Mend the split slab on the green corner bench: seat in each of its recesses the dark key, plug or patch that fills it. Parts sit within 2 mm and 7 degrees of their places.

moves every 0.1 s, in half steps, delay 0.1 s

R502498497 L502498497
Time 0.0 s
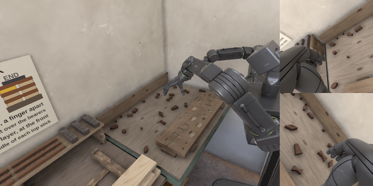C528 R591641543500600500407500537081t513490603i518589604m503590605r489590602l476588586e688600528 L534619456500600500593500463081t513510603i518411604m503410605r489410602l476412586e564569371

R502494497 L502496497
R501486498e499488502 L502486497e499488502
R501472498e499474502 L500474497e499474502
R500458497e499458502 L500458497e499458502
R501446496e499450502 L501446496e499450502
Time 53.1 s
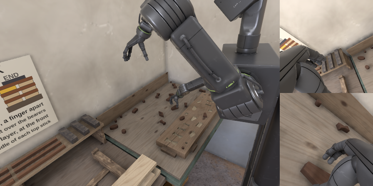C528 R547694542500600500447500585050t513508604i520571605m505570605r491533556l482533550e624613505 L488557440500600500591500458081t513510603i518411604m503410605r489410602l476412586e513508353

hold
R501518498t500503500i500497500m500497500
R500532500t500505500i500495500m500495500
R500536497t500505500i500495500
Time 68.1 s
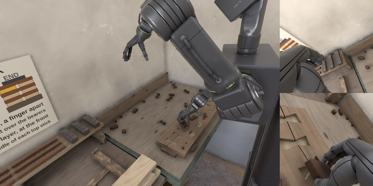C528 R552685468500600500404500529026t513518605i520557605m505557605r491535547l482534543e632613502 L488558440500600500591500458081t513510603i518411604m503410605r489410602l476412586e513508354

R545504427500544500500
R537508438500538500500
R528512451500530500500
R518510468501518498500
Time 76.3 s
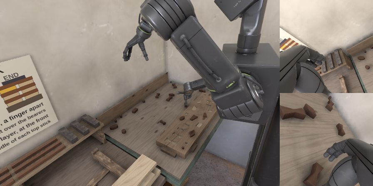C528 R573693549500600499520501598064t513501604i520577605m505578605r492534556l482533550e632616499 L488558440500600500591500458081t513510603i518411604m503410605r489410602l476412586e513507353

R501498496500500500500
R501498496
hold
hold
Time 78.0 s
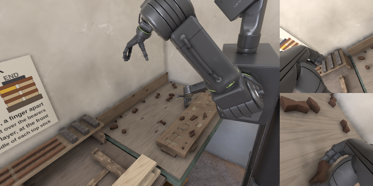C528 R573700549500600500520500598042t512511605i520565606m505565606r492534555l482533550e629620497 L488558440500600500591500458081t513510603i518411604m503410605r489410602l476412586e513507353

R509446494500488500500m500494498r500500497
R524422490500478500500t501516497i500491499m500492498l501500498e558426536
R543420481500466500500r500500498
R557440472500458500500r500500498l500500498
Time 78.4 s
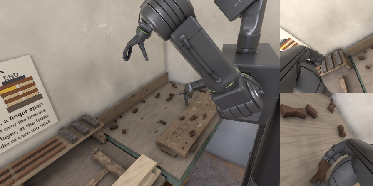C528 R575692549500600500512500599039t513513605i520565605m505565605r492534553l483533547e634615499 L488558440500600500591500458081t513510603i518411604m503410605r489410602l476412586e513507353

R566462466500452500500r500500498l500500498
R568480463500452500500
R568492463497450500500r500500498l500500498
R568498463497450500500
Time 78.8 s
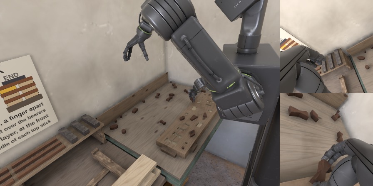C528 R584685544500600501488499599039t513513604i520564605m505565605r492534551l482533546e646596505 L489557440500600500591500458081t513510603i518411604m503410605r489410602l476412586e513508353

R570500464497450500500e556462469
R573502463498452499500r500501498l500501499e577492437
R574502465498454499500e589526404
R576502466500454500500e587540385
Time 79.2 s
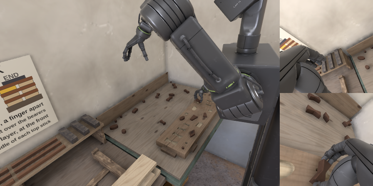C528 R597686538500600499457501590039t513513604i520564605m505565605r492534549l482533544e655587501 L488558440500600500591500458081t513510603i518411604m503410605r489410602l476412586e513508353

R573504466502454501500e575542381
R564506469502456501500e552538400
R552508476502464501500e531526429
R533508484503474500500r499501499l500501499e516518457
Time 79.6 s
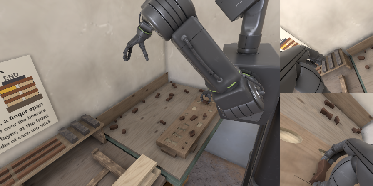C528 R609687532500600499435501576039t513513604i520564605m505565605r492535548l482534544e668593482 L489557440500600500591500458081t513510603i518411604m503410605r489410602l476412586e513508353

R519506491e508504481
Re502504494
R502500497500498500500
hold
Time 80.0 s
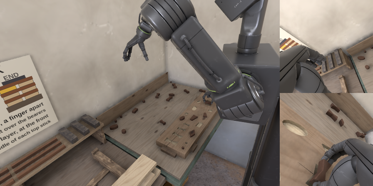C528 R612688531500600500429500571039t513513604i520564605m505565605r491535547l482535543e670595477 L488558440500600500591500458081t513510603i518411604m503410605r489410602l476412586e513508354

R502498497
hold
hold
R501504496
R501510496499500502500
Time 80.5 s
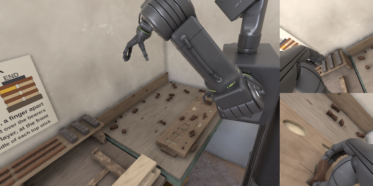C528 R612688531500600499429500570039t513513604i520564605m505565605r491535547l482535543e670595477 L488558440500600500591500458081t513510603i518411604m503410605r489410602l476412586e513508354

R502514497
R502512497
R501512498
R501512498
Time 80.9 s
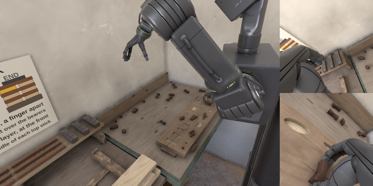C528 R612690531499600499429500570039t513513604i520564605m505565605r491535547l482535543e669595478 L488558440500600500591500458081t513510603i518411604m503410605r489410602l476412586e513508354

hold
hold
hold
hold
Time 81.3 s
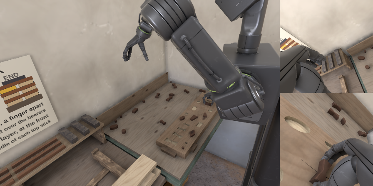C528 R612691531499600499429500570039t512513604i520564605m505564605r491535547l482535543e669596478 L488558440500600500591500458081t513510603i518411604m503410605r489410602l476412586e513508354

R502500497t501508499i499496499m500496499
R502498497t500501500i500500501m500500501
Rt500499500i500501500m500501500
R502496497t500498500i500501500m500501500
R500490497t500498500i500502499m500502499
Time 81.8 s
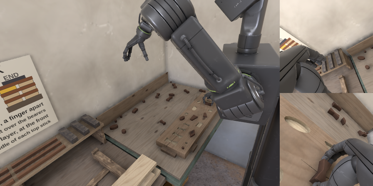C528 R612691531499600499429500570041t513512604i520566606m505566606r491535547l482535543e669596478 L488558440500600500591500458081t513510603i518411604m503410605r489410602l476412586e513508354

R500484497t500497500i500502500m500502500
R500472497t500496500i500506500m500505500r500500502l500499503e510496483
R496464502502500501500t500497500i500504500r500499503e511506471
R479470522508500506500m500503500r501498504l501498505e500532468
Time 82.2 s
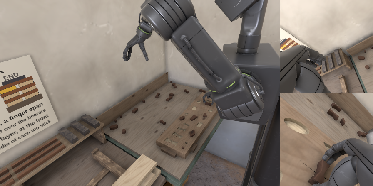C528 R612689531499600499429500570047t513509604i520569606m506569605r491535547l482535543e670595477 L488558440500600500591500458081t513510603i518411604m503410605r489410602l476412586e513508354

R464484540513500512500r500499505e484548484
R465494539l500500503e482542497
R481498523508502506500r500500503l500500502e489522502
Re497506500
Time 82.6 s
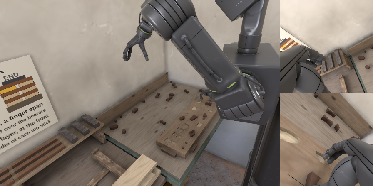C528 R608685536495600504429493570052t513507604i520571605m506571605r491534553l482533548e669601474 L488557440500600500591500458081t513510603i518411604m503410605r489410602l476412586e513508354

Rr500500502
R501498496l501500501
hold
hold
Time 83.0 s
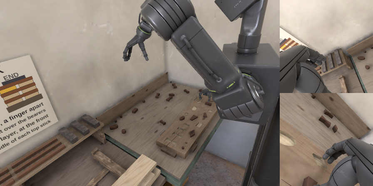C528 R607685538494600506430492571052t513507604i520571605m506571605r492534555l482533549e668602474 L488558440500600500591500458081t513510603i518411604m503410605r489410602l476412586e513508354

R500504497
R498510499
R500518497
R501522498
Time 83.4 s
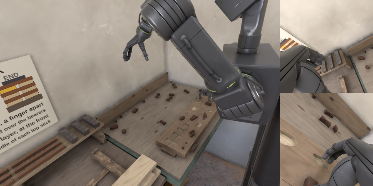C528 R607686537494600506430492571052t513507604i520571605m506571605r491534555l482533550e668603474 L488558440500600500591500458081t513510603i518411604m503410605r489410602l476412586e513508354

R502528497
R504536498
Rt500500501
Rt501500501
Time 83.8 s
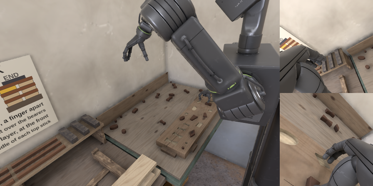C528 R606688537495600505429493570051t512507604i520571605m506571605r491534555l482533550e667603475 L488557439500600500591500458081t513510603i518411604m503410605r489410602l476412586e513508354

R504526501
hold
Rt501500501
hold
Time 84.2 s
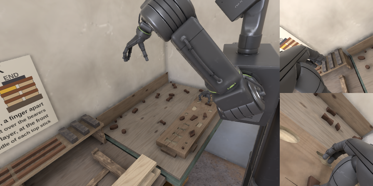C528 R607689537496600505429494571052t512507604i520571605m506571605r491534555l482533550e666604476 L488558439500600500591500458081t513510603i518411604m503410605r489410602l476412586e513508354

R493510495502496504500t500506501i500495500m500495500
R479490488502488504500
R452478478500476503500i500495500m500495500
R423474467502466501500i500495500m500495500e491486530
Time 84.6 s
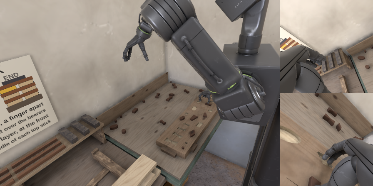C528 R606689537496600504428494569047t511509604i520568605m506568605r491534555l482533550e666603477 L488558439500600500591500458081t513510603i518411604m503410605r489410602l476412586e513508354

R404478456500458500500t501504500i500495500m500495500e479490544
R395486447500454500500t500504500e467496553
R394492446500454500500t500501500i499499500m500499500e457490567
R394496449498454499500t501506499i499496499m500496499r500500499l500500499e449490574
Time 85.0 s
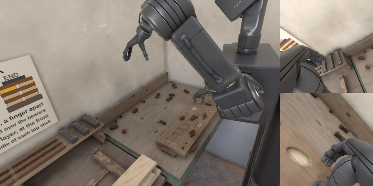C528 R591686531495600503415494552035t512515605i520563605m505563605r491534555l482533550e664601483 L488557440500600500591500458081t513510603i518411604m503410605r489410602l476412586e513508353

R394496452498454499500t500502500i500499500m500499500r501500500l500500501e439490579
R393498450498452499500r500500501l500500501
R392496448498452499500r500500501l500500501
R394496449500452497500i500501500m500501500
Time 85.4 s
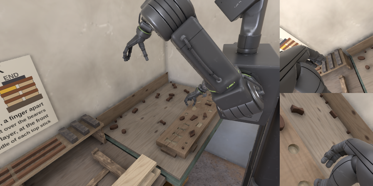C528 R573685523495600501404495527031t513518605i520561605m505561605r492534555l482533550e654601495 L488557440500600500591500458081t513510603i518411604m503410605r489410602l476412586e513508354

R394494449500452497500
R396496450500452497500e419534531
R396496450500452497500e421550515
R392498448498452499500
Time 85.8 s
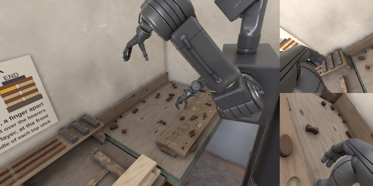C528 R555685515497600500400497499032t512517605i520562605m506562605r492534556l482533551e641603504 L488557440500600500591500458081t513510603i518411604m503410605r489410602l476412586e513508353

R392498448500454500500
R392502448500454500500
R394508449501454498500
R394518449501454498500
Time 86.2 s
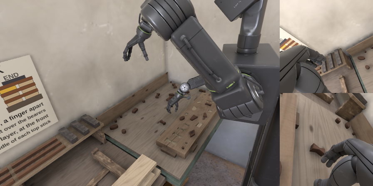C528 R537686507498600499404498472032t512517605i520562605m506562605r492534556l482533551e626613504 L488557440500600500591500458081t513510603i518411604m503410605r489410602l476412586e513508353

R408530457501458498500
R431542466501468498500
R457540477503478500500
hold
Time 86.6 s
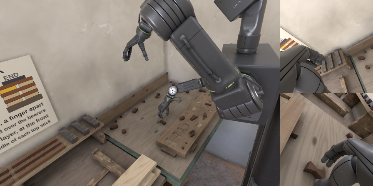C528 R520691500500600499414500449032t512517605i520562605m506562605r492534556l482533551e608622500 L488558440500600500591500458081t513510603i518411604m503410605r489410602l476412586e514508354

R495510494
hold
hold
hold
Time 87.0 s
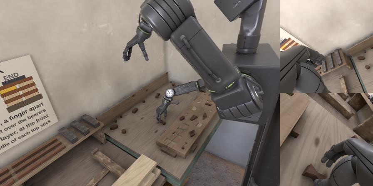C528 R518694498500600500416500445032t512517605i520562605m506562605r492534556l482533551e604624498 L488557440500600500591500458081t513510603i518411604m503410605r489410602l476412586e514508353

R501516498500502500500t500504500i500497500m500497500
R501532498498502499500t500506500i500495500m500495500
R501534498
R501524498t500506500i500495500m500495500
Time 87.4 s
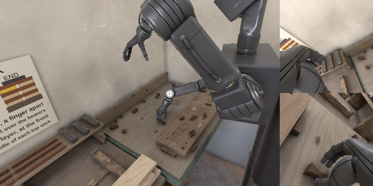C528 R518695498500600500416500446029t513519605i520561605m505560605r492534556l482533551e603625497 L488558440500600500591500458081t513510603i518411604m503410605r489410602l476412586e514508354

Rt500505500i500495500m500495500
Rt500505500i500495500m500495500
Rt500505500i500495500m500495500
Rt500505500i500495500m500495500
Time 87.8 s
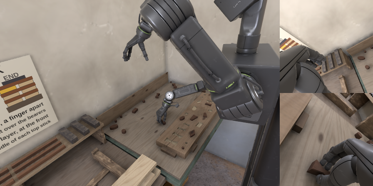C528 R518700498500600499416500446015t513526605i520554605m505553605r492534556l482533551e601626496 L488558440500600500591500458081t513510603i518411604m503410605r489410602l476412586e514508353

Rt500505500i500495500m500495500
Rt500501500m500499500
Rt500507498i499498499m500497499r500500499l500500499
Rt501513495i499496498m499495497r500500497l500500498
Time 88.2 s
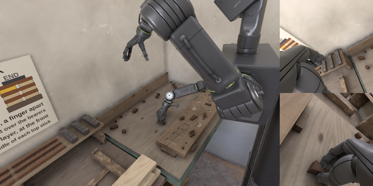C528 R518700498500600499416500446009t513528606i520550606m506550606r492534556l482533551e601626496 L488557440500600500591500458081t513510603i518411604m503410605r489410602l476412586e514508353

R502484497t502518493i498494497m499493496l501500498
R507456493500498500500t502516494i499493497l501500498
R525434486500494500500i499491497m500492496r500500498l501500498
R551424473500490500500r500500498
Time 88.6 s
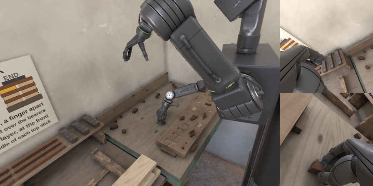C528 R518697498500600499416500446007t513531604i520550605m505550605r492534553l482533549e603625497 L488558440500600500591500458081t513510603i518411604m503410605r489410602l476412586e514508353

R575436460500486500500r500500498l500500498
R595454450500482500500
R604474444500480500500m499492497r500500498l500500498
R608488442498480499500
